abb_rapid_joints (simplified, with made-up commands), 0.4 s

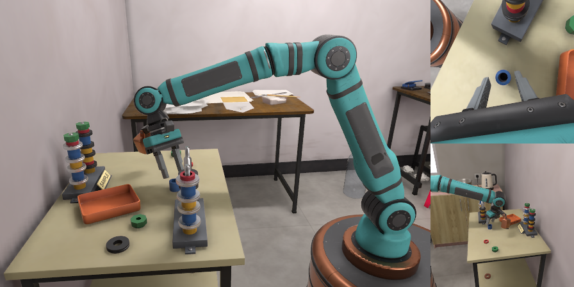R joints -3 22 85 18 89 45, 803 103 60, -29 29 -91, 70 71 0, 48. Camera 669 1002 489, 1 -94 -35, -100 0 -1
MoveAbsJ [-2.8,22.3,85.4,17.5,88.8,44.6], v10, fine, tool0;
g_MoveTo 47.8;

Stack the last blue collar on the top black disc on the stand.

MoveAbsJ [-2.8,23.2,87.4,17.6,86.1,43.8], v80, fine, tool0;
